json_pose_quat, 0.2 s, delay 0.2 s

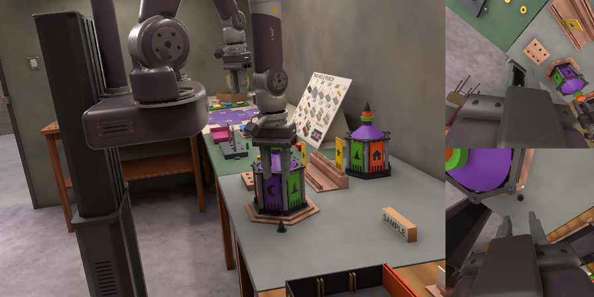R 290 -114 150, 0 0 -100, 81 -58 0, 36. L 291 331 299, 0 0 -100, 52 -85 0, 26. Base. Camera 84 -974 475, 9 96 -27, 99 -13 -11
{"right": {"position": [0.290, -0.114, 0.150], "rotation": [0.000, -0.889, -0.458, 0.002], "gripper": 0.036}, "left": {"position": [0.291, 0.331, 0.299], "rotation": [0.002, 0.963, 0.271, 0.000], "gripper": 0.026}, "base": [0.000, 0.000, 0.000]}

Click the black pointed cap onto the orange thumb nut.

{"right": {"position": [0.290, -0.118, 0.073], "rotation": [0.002, -0.875, -0.484, -0.002]}, "left": {"position": [0.291, 0.331, 0.298], "rotation": [0.001, 0.963, 0.271, -0.001]}}
